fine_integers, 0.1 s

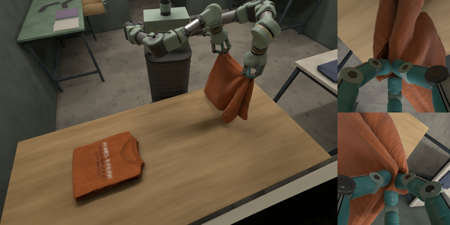R 295 295 367, -12 46 -88, -23 85 47, 4, tips 0 -12 145, 2 4 146, -13 3 143. L 520 355 367, -13 17 -98, 23 -95 -20, 2, tips 0 5 145, 6 -7 147, -12 -5 143. Base. Camera 1099 -91 893, -61 5 -79, 11 99 -2
29502,29524,36722,3879,-29617,-7427,383,0,-1196,14473,194,423,14617,-1271,329,14255,51992,35537,36697,-29239,-3684,1618,248,0,539,14476,583,-692,14655,-1213,-541,14274,0,0,0

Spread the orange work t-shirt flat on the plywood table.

29441,29578,36730,3879,-29619,-7409,2594,0,1260,12848,-2927,-1704,11348,1490,-874,12126,51970,35586,36710,-29252,-3678,1613,2860,0,-1945,12603,-2717,1602,11334,1432,831,12203,-1356,4933,-6
